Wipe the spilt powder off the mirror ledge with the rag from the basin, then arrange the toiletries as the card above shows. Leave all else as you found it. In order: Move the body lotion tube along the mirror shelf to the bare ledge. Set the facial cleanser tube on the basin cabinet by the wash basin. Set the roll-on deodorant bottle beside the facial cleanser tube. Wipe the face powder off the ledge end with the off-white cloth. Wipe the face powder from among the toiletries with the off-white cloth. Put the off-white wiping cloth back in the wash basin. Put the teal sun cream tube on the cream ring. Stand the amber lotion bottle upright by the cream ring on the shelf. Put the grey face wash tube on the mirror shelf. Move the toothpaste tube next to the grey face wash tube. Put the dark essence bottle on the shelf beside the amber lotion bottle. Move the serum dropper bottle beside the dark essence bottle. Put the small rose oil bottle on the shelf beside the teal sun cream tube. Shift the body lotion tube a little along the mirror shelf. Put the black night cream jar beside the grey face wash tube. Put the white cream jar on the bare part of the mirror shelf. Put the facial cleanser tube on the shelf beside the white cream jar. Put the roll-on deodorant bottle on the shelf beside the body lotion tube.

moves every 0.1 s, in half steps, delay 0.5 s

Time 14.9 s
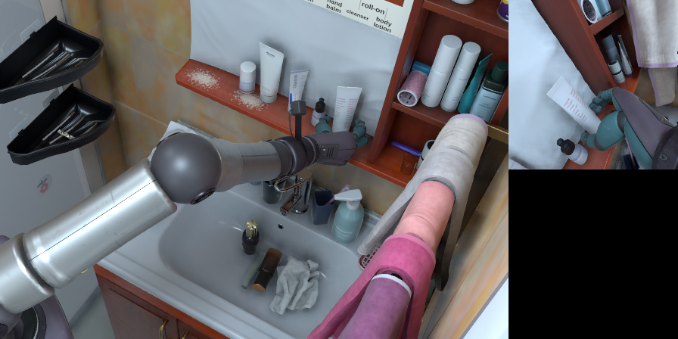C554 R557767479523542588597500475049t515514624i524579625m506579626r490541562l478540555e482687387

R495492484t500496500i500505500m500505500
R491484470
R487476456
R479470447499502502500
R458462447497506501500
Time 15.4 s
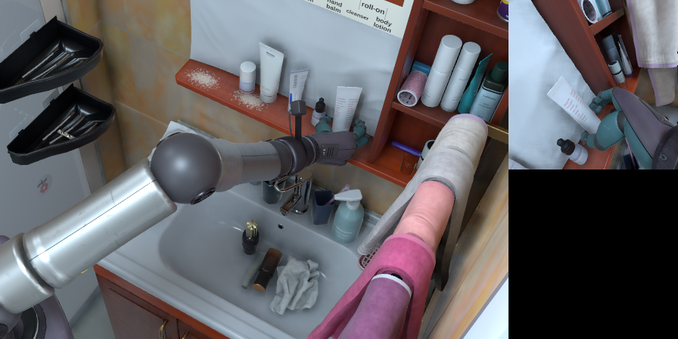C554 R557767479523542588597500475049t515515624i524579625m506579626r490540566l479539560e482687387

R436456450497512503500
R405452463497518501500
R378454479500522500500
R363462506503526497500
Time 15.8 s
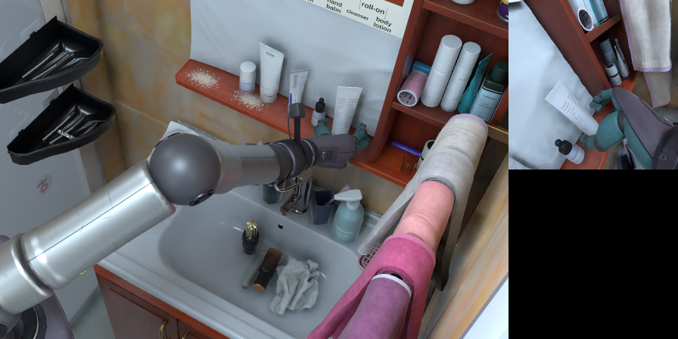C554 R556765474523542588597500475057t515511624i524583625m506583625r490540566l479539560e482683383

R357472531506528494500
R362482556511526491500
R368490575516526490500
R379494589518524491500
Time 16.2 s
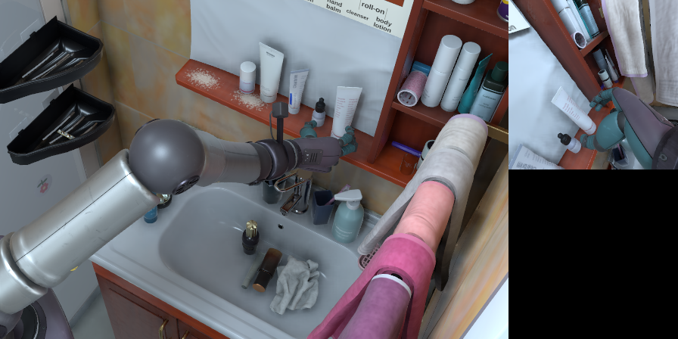C554 R544758467529543585595500467058t515511624i524583625m506584625r490540566l479539560e473670382

R389498594518522491500
R411500587517520493500
R433502571515516494500
R461500544
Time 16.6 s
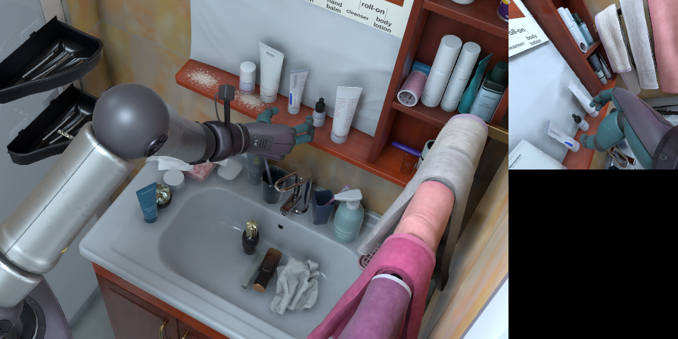C554 R523754474543537582589499454058t515511624i524583625m506584625r490540566l479539560e463667393

R481500521505506497500
R492498506
hold
hold
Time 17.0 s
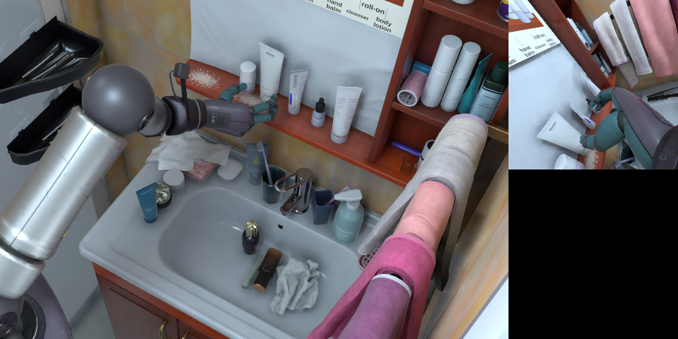C554 R508753488553528580583500445058t515511624i524583625m506584625r490540566l479539560e458674406

hold
hold
R512504514
R525508533
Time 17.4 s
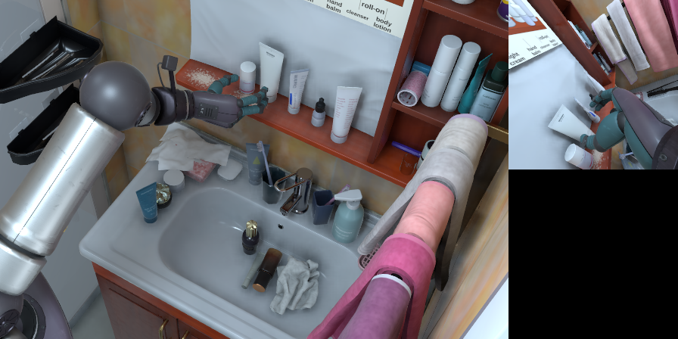C554 R506753491556526579582500442058t515511624i524583625m506584625r490540566l479539560e456676409

R540516553
R547518564
R543518560
R538514552
R531512542
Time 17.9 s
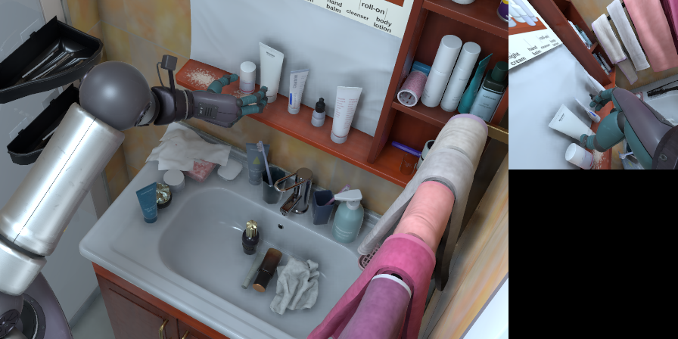C554 R506754492556526579582500442058t515511624i524583625m506584625r490540566l479539560e457677410

R526508531
R517506520
R510502509
hold
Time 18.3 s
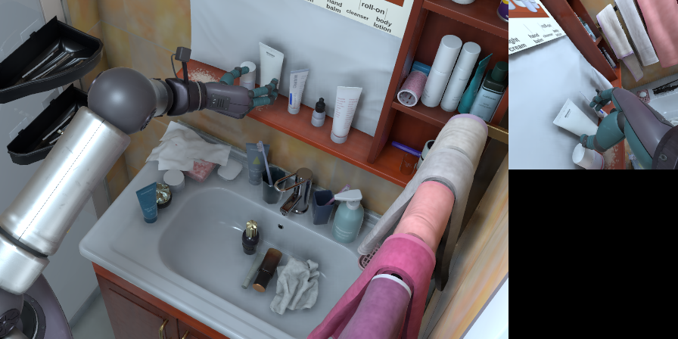C554 R513757502556526579582500442058t515511624i524583625m506584625r490540566l479539560e458686415

hold
hold
Rt500506500i500495500m500495500
hold
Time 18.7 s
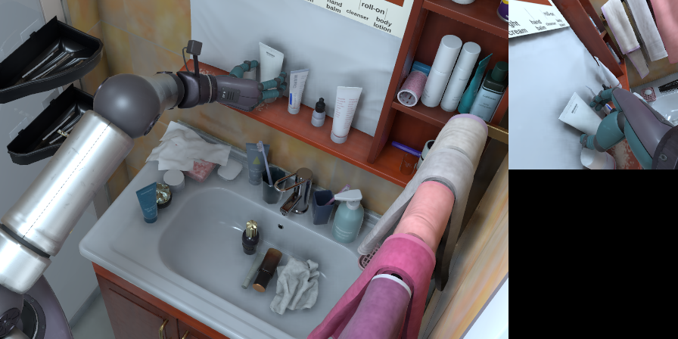C554 R517759507556526579582500442058t515511624i524583625m506584625r490540566l479539560e458690417

Rt500506500i500495500m500495500
Rt500504500i500495500m500495500
Rt500499500i500499500m500495500
Rt500501500m500499500
Rt500506499i500498499m500499499r500500499l500500499
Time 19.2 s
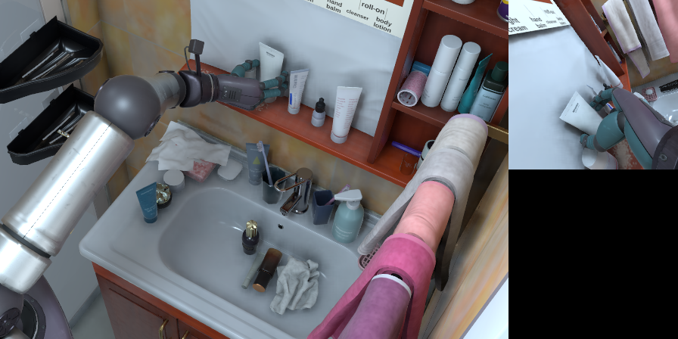C554 R518759508556526579582500442052t515514624i524581625m506581626r490540566l479539560e458690417

Rt501512499i499495500m500497499r500500497l500500497
R499496497t501512498i499494499m500495498l501500497
R496488494r500500497
R491478489501500498500t500511498i500493499m500493498r500500497l501501497
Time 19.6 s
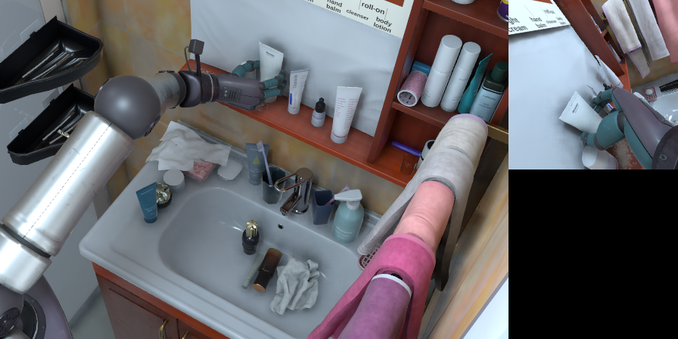C554 R518759508556526579582500442048t515515624i524578625m506577626r490540566l479539560e458690417

R477472474499504496500m500494499r500500497
R461472458496508492500r500500497l500500498
R434478439492518487500t502512498r500500497l500500498
R413486425487526481500
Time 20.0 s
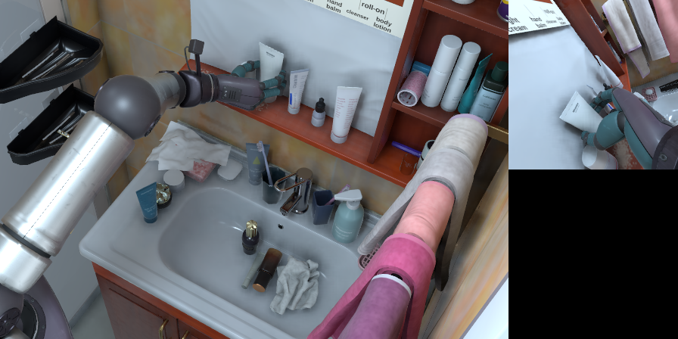C554 R518759508556526579582500442045t515517624i523578625m506577625r490540563l479539557e458690417

R396504420485530476500
R392522419485532476500t502512499r499501498l500501499
R391546421486528479500
R397564422487524481500
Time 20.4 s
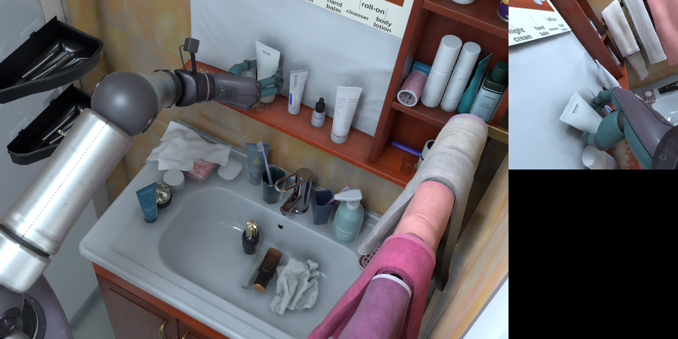C554 R514755504558526577580498441045t514517624i524577625m506577625r491540560l479539554e456685416

R400580426490516486500r500501499l500501499
R405590431493512489500e457566547
R408598434496506494500e444564549
R413604438497502497500r500502499e427562550
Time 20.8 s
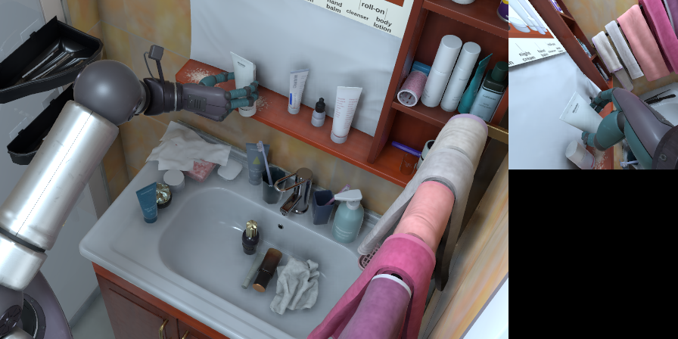C554 R499756492572524566570484430045t515517624i524577625m506577625r490540558l479540552e449686420

R414606441500496500500e415560548
R417608444501494503500e414566544
R419608444503490505500
R421608447504488508500
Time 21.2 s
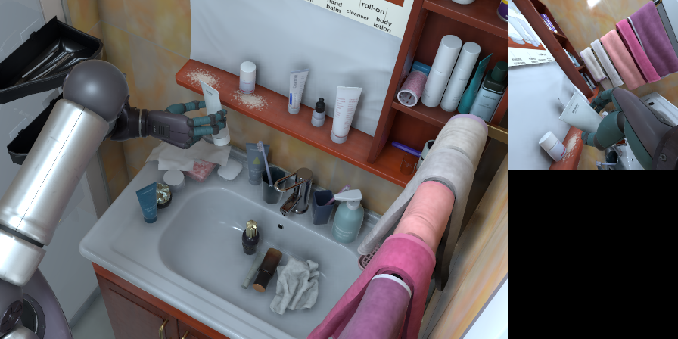C554 R484768480579521558562475425045t515517624i524577625m506576625r490541557l478541551e442695428

R422610447503486509500
R422612449505484510500
R421612451506480513500
R419610451508478513500
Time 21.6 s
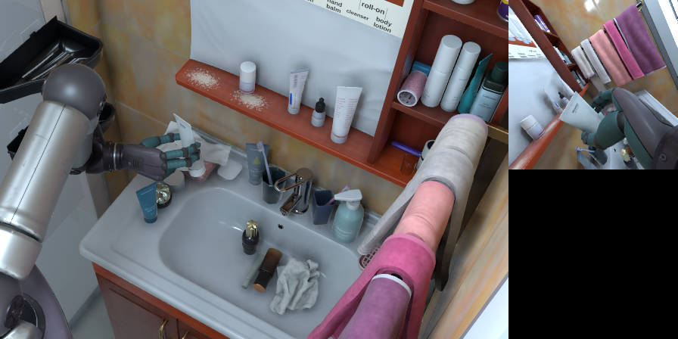C554 R471785472578521559563475426045t515517624i524577625m506576625r490543556l478542551e430704434

R419608453510476516500
R422602456512474516500
R433588461510476516500
R447568470508480513500
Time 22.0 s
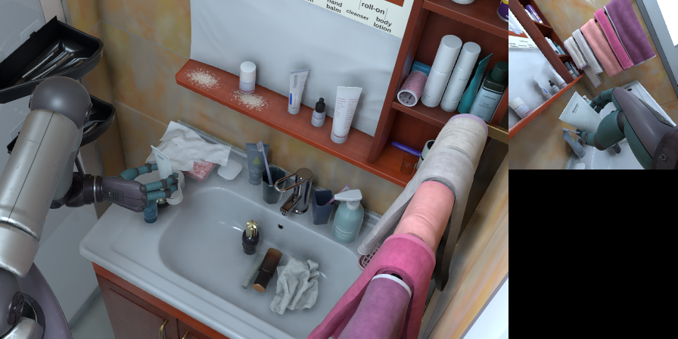C554 R459803464572523566570480431045t515517624i524577625m506576625r490543556l478542551e424718437

R464542480505488510500
hold
hold
hold
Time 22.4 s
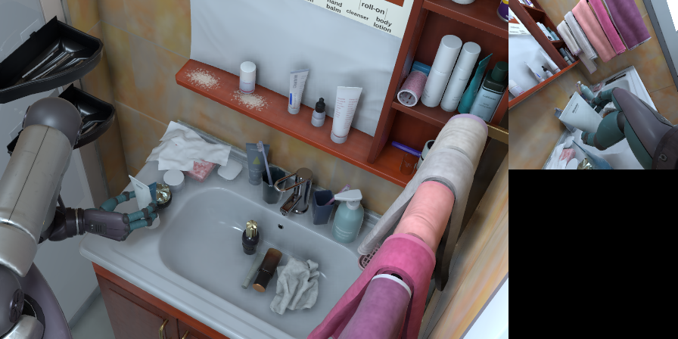C554 R446820458561525575579489440045t515517624i524577625m506576625r490543556l478542551e417731438

hold
hold
R490512491501494503500
R480526485504490506500
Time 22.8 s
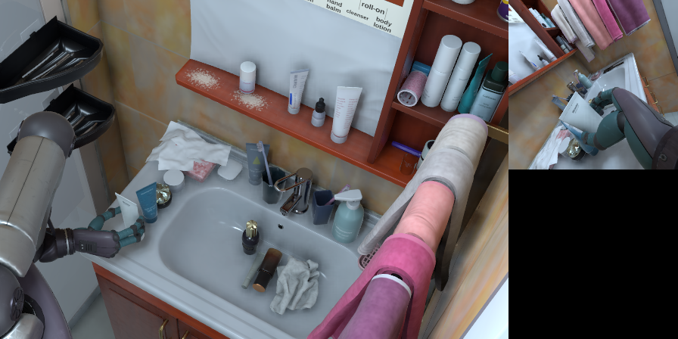C554 R440827455554526580584495445045t515517624i524577625m506576625r490543556l478542551e415736437

R474536483504488508500
R475536486504490506500
R484530491
R491524495
R497514497501498503500
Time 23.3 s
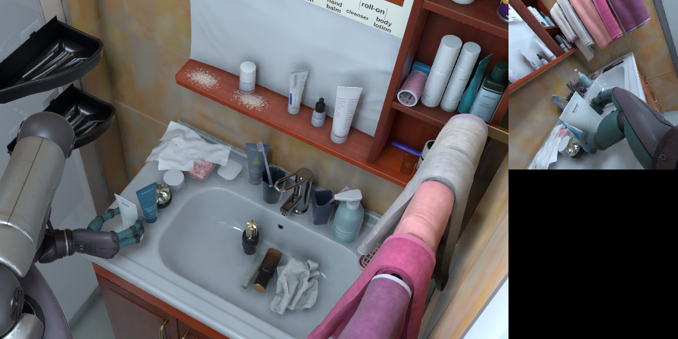C554 R439828455553526581584496446045t515517624i524577625m506576625r490543556l478542551e414737437

hold
hold
hold
hold
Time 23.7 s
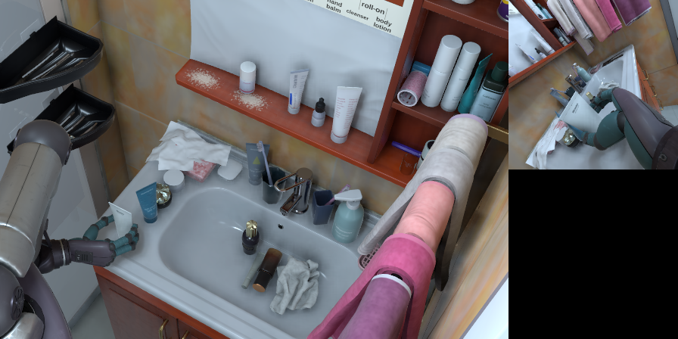C554 R436834453548526584587499451045t515517624i524577625m506576625r490543556l478542551e412742436

Rt501506500i499497500m500497500
Rt499500500i500499500m500499500
Rt500498500i500502500m500502500
Rt500496500i500504500m500504500
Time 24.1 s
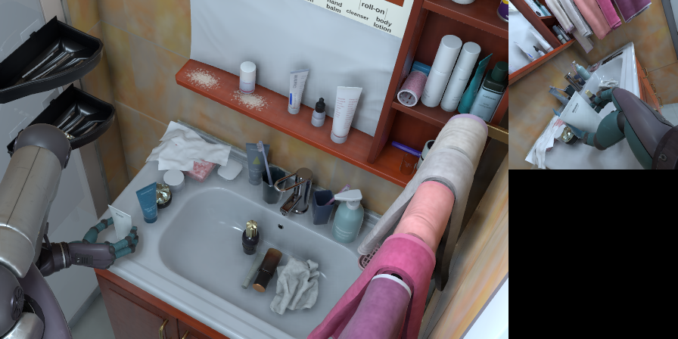C554 R436835453547526584587500451046t516517625i524578625m507577625r490543556l478542551e412743436

Rt500493500i500507500m500507500r500499502l500499501
R501500498t499495500i500505500r500497503l501497503
Ri500502500m500503500r500498506l500498505
Rr500499504l500499503
Rl500500502
Rr500500502l501500502
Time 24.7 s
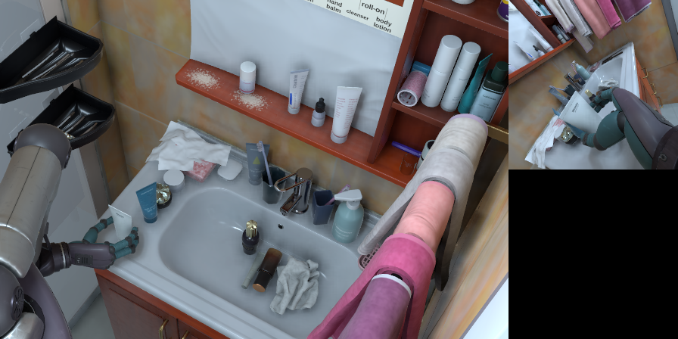C554 R435835453547526584587500451054t516512625i524582625m507581625r490543556l478541551e412743436

hold
Rr500500502
R499498497r500500502l500500502
Rr500500502
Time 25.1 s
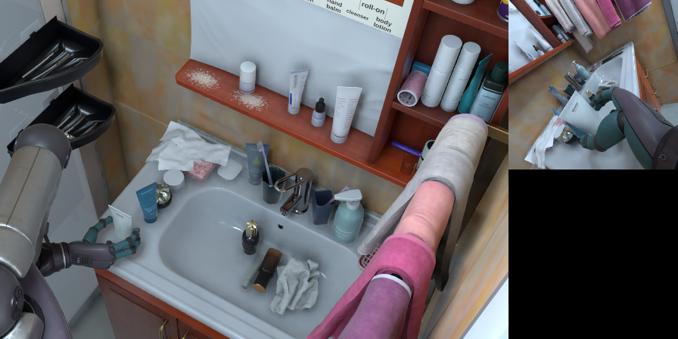C554 R436835453547526584587500451060t515509625i524584625m507584625r490540563l479539557e412743436

Rr500500502l500500502
R496496492
R490492480
R481488467
R476482457e472496501
R480468458503498499500e458478505
R492444468503494497500e461456509
R512416481506490496500e479430512
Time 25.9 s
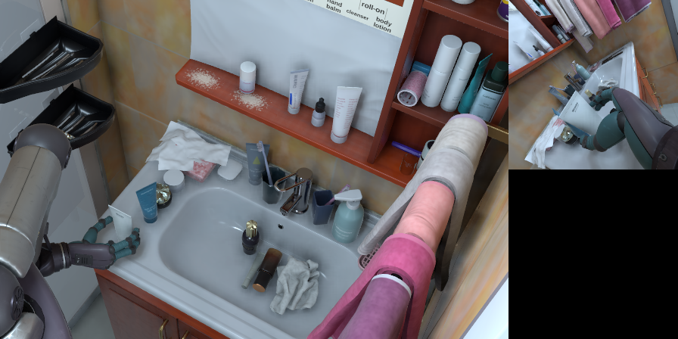C554 R435835452547526584587500451060t515509625i524584625m507584625r490540566l479539560e412743436

R533392494506486494500e494408513
R554380507507484492500e486390510
R572378519507484492500
R584386532506486494500e508384501
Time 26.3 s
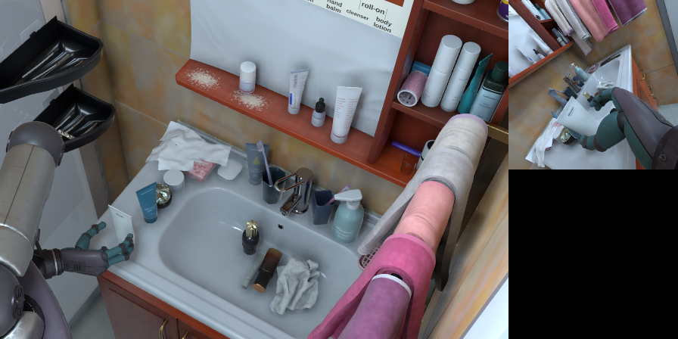C554 R432831446546526585588500452060t515509625i524584625m507584625r490540566l479539560e408740437

R594396541504488495500
R603406550503488497500
R607414558501488496500
R610420563501490498500
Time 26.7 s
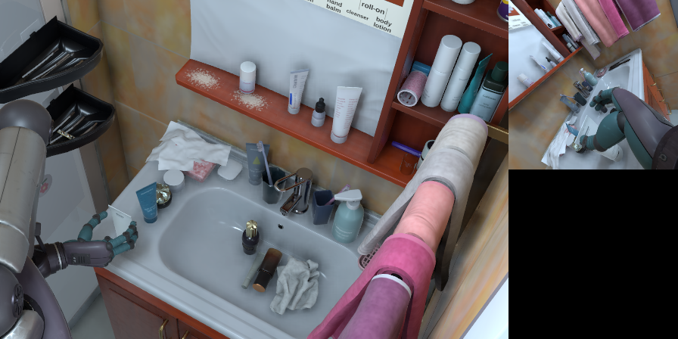C554 R439813447540521589591498460060t515509625i524584625m507584625r490540566l479539560e406724438

R609426567500492500500
R610428569498494499500
R609430573497494501500e541422471
R606428576
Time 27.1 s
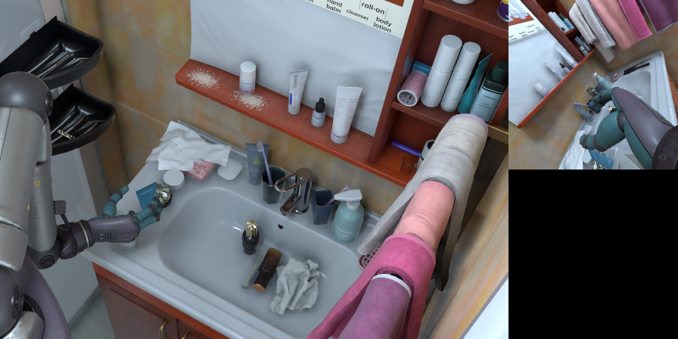C554 R454798455534519592594497466060t515509625i524584625m507584625r490540566l479539560e412708437

R603426578497496503500
R601424579495496503500
R598422580494496504500
R594418581
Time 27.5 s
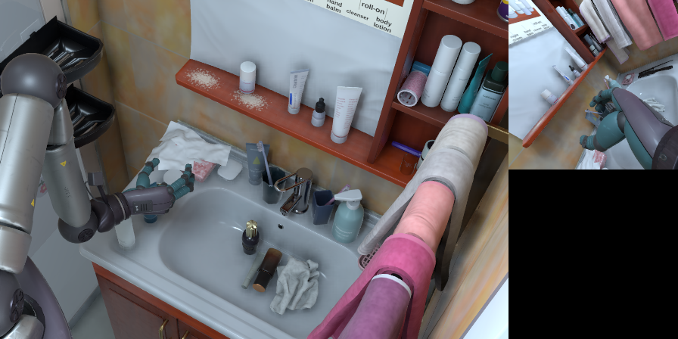C554 R470787467530519593595497470060t515509625i524584625m507584625r490540566l479539560e420695434

R588416579494498504500e521448467
R575420573494496504500e516458471
R561432560
R541450543497496503500
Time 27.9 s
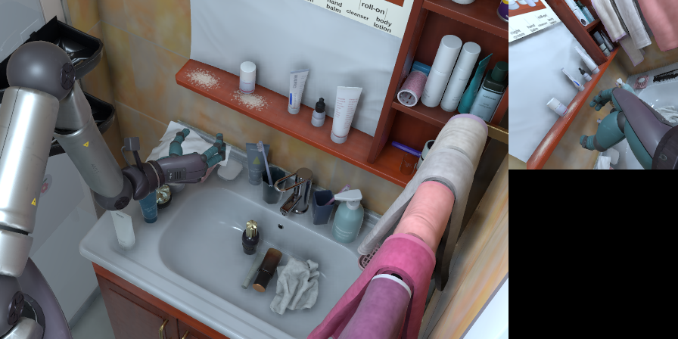C554 R486776480527522594596498472060t515509625i524584625m507584625r490540566l479539560e426684428

R522468522
R510484508
hold
hold
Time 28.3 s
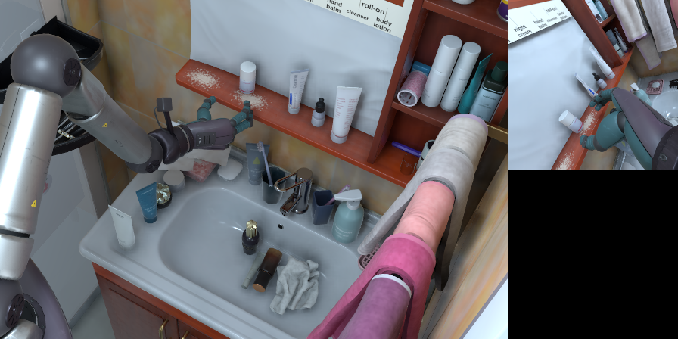C554 R499765492525525593597499474060t515509625i524584625m507584625r490540566l479539560e429677423

hold
hold
hold
R503504516t500504500i500495500m500495500
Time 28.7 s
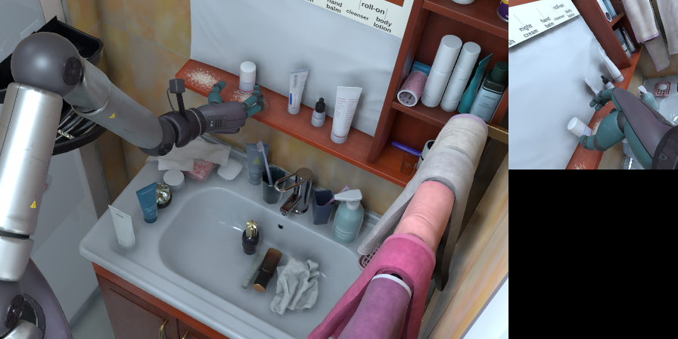C554 R502761496524526594597500475060t515509625i524584625m507584625r490540566l479539560e430675422

R510510535
R516516556t500504500
R519518565t500504500
R518516562t501511499i499494500m499494499r500500498l500501498
R514512555t500501500i499500500m499500500r500500501l501500500
R511510544i500501500m500501500r500500501
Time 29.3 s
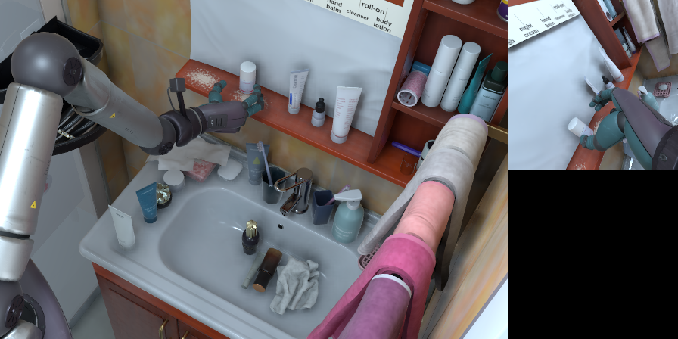C554 R502761498524526594597500475053t515512625i524580625m507580626r490540566l479539560e430676423

R509508537l500500501
R507506523
Rt500499500
hold
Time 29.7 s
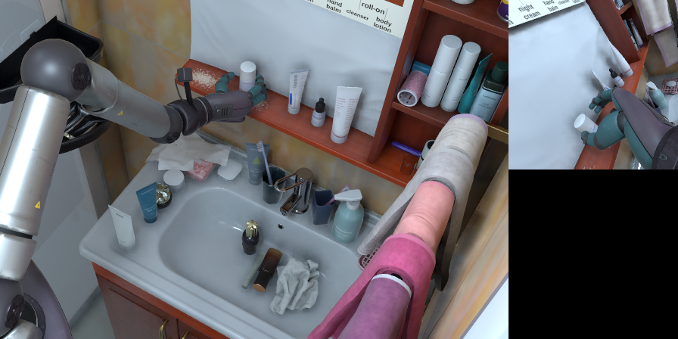C554 R505764508524526594597500475042t516519624i523576625m506576625r490540565l479539559e432683426

R499498497
hold
hold
Rt500506500i500495500m500495500
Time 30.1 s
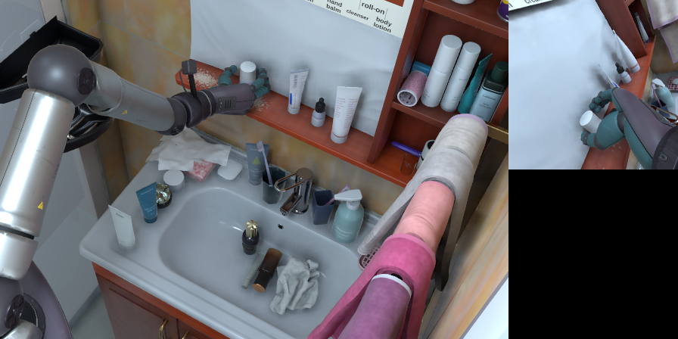C554 R506766513524526594597500475049t515515625i524579625m506579625r490540566l478539560e432687428

hold
Ri500495500m500495500
Rt500505500i500495500m500495500
Rt500505500i500495500m500495500
Rt500505500i500495500m500495500
Rt500502500i500495500m500495500
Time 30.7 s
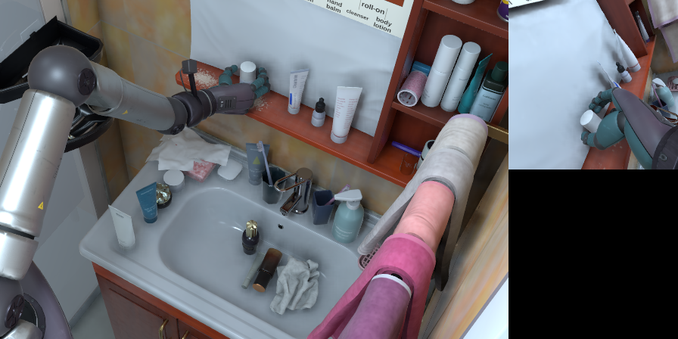C554 R506766513524526594597500475041t515519625i524575625m506575625r490540566l478539560e432687428

Rt500505498i500498499m500498499r500500499
Rt501512497i499496499m500496498r500500497l501500498
Rt501519495i499494498m500494497
R499492496i499492498m499492497r500500497l501500497
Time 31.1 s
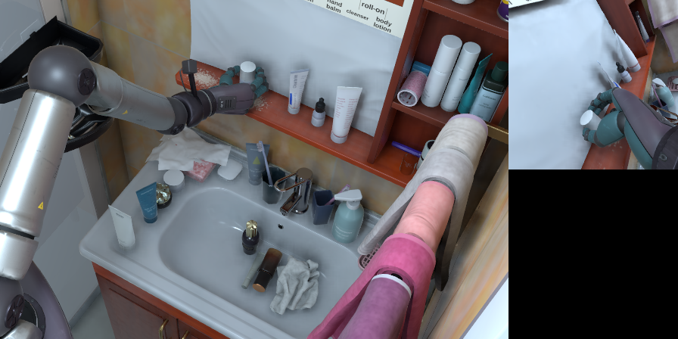C554 R506766513524526594597500475032t515523625i524570626m506570626r490540566l478539560e432687428

R497480491500498500500i499491498r500500497
R488470473497496503500t502517496r500500497l500500498
R473466447494490506500r500500497l500500498
R454472422487486513500r500500497l500500498e490414453
R437484402481480519500e495404437
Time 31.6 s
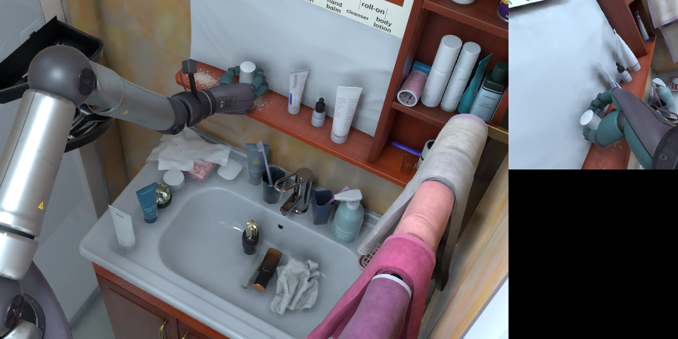C554 R506766513524526594597500475029t515525624i524569625m507569625r490540564l479539558e432687428

R426502392477476524500r500501497l500501498e506406430
R421524388476472528500e526420426
R423546389479468527500e545442433
R425564396483464526500r499501499l500501498e565470443
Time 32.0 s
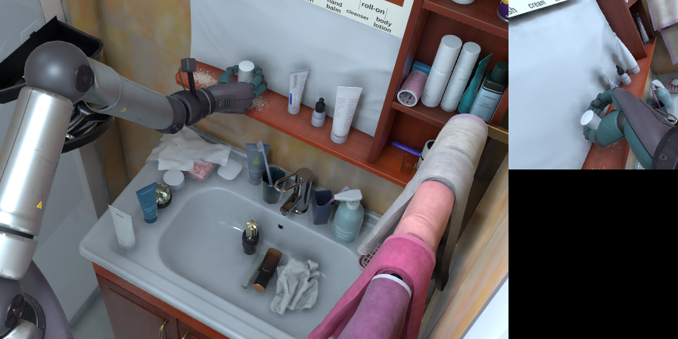C554 R504762509521528594598501478029t515525624i524569625m506569625r490540560l479539555e432678424

R429582401488462523500
R433594409496462520500
R437606414501464515500r500502499
R439612421507466511500e593584511
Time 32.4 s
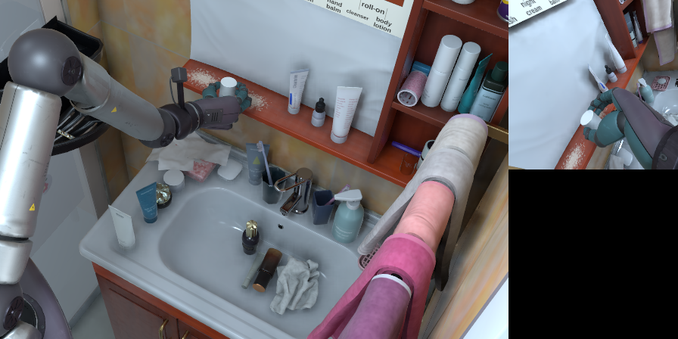C554 R492763493505541591599512489029t515525624i524569625m506569625r491541557l479540553e434665413

R442616426510468508500e587608524
R441620428514468502500e582630531
R443622429517470499500e576648533
R444624431518472495500
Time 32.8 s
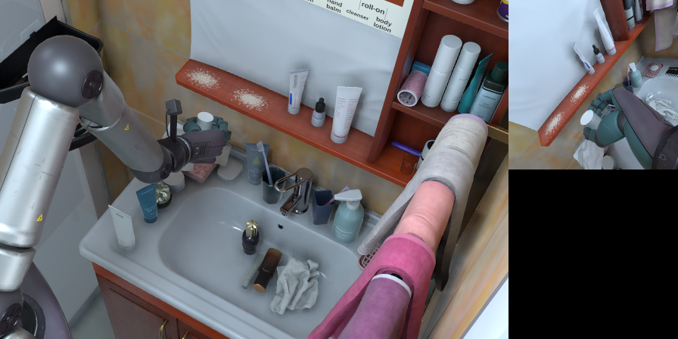C554 R481776478483546587597523507029t515525624i524569625m506569625r490542556l478541551e447667408

R444624431520474492500
R442624433523478488500
R441622435523480487500
R440620438524482485500e515690501
